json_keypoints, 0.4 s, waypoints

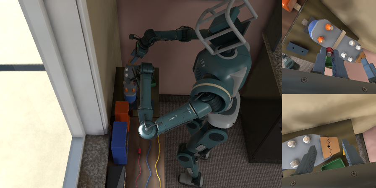R 542 -102 205, 49 14 -86, 28 -96 0, 56. L 454 100 242, 36 -23 -91, 56 -72 40, 14. Base. Camera 91 1076 1529, 19 -57 -80, -95 -31 -1
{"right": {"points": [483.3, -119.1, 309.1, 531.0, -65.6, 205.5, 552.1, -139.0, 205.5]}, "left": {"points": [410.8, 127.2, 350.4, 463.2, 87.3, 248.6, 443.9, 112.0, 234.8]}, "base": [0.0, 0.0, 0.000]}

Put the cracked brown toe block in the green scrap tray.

{"right": {"points": [490.3, -118.0, 284.5, 538.0, -64.5, 181.0, 559.1, -137.8, 180.9]}, "left": {"points": [410.9, 127.0, 350.4, 459.4, 92.2, 245.8, 447.9, 106.8, 237.6]}, "base": [0.2, 0.1, 0.000]}
